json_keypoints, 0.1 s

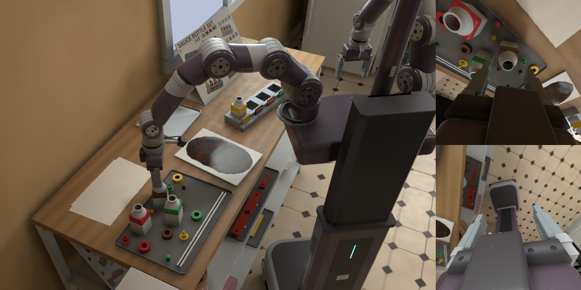R 335 -100 262, 0 0 -100, 0 -100 0, 94. L -8 654 149, 1 0 -100, 100 -5 1, 68. Base. Camera -969 576 1165, 73 -9 -68, -12 -99 0
{"right": {"points": [334.6, -100.2, 381.9, 334.5, -43.4, 261.8, 334.5, -157.4, 262.0]}, "left": {"points": [-8.4, 654.5, 268.7, 36.7, 652.1, 149.0, -51.7, 656.7, 148.3]}, "base": [0.0, 0.0, 0.000]}

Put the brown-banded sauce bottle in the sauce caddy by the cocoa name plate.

{"right": {"points": [334.5, -99.8, 382.0, 334.4, -43.0, 261.9, 334.4, -157.0, 262.1]}, "left": {"points": [-9.0, 654.0, 251.7, 36.0, 651.8, 132.0, -52.3, 656.1, 131.4]}, "base": [0.1, 0.1, 0.000]}
